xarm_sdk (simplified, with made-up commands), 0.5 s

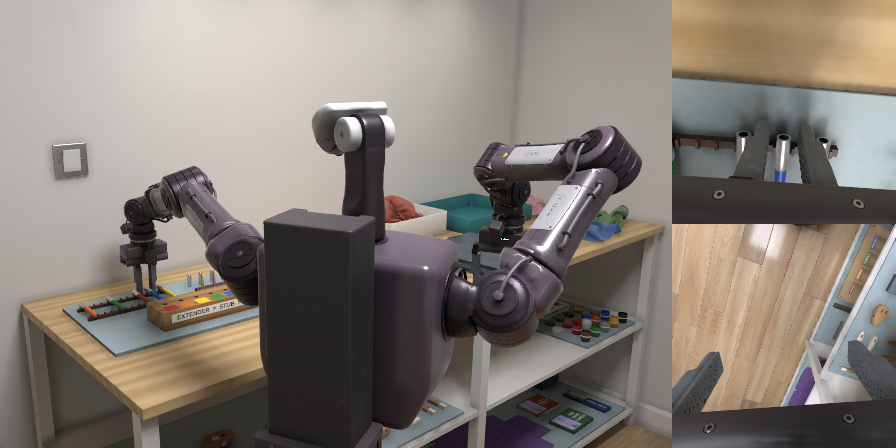R 489 -150 141, 0 0 -100, 0 100 0, 110. L 399 751 27, 0 1 -100, 89 -45 0, 24. Base. Camera -923 -394 621, 88 40 -24, 41 -91 0
right.set_servo_cartesian([489.3, -149.6, 141.4, -179.9, -0.1, 180.0])
right.set_gripper_position(850)
left.set_servo_cartesian([398.9, 751.2, 27.3, -179.9, -0.3, 63.5])
left.set_gripper_position(187)
base.move(0.0, 0.0, 0.0)

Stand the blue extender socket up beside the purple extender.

right.set_servo_cartesian([489.3, -149.4, 141.4, -180.0, -0.1, 180.0])
left.set_servo_cartesian([398.6, 750.2, 27.3, -179.8, -0.3, 63.5])
left.set_gripper_position(2)
base.move(0.0, -0.1, 0.0)
